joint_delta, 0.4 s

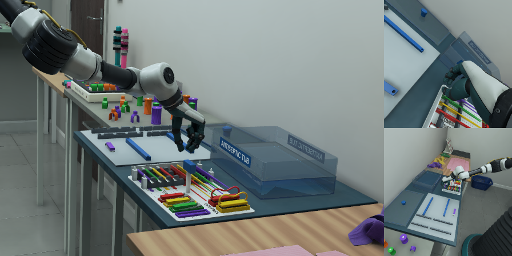R joints -14 56 82 36 -39 36, 370 -616 64, 0 0 -100, 86 -50 0, 11, tips 15 34 124, 23 60 125, 7 60 126, -10 41 66, -21 39 59. Torso joints 448. Base. Camera -1105 -1445 542, 85 47 -24, 50 -87 6

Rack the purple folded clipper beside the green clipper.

R496500508492497510503t500497500i500503500m500503500r500499499l500500500 B500500500
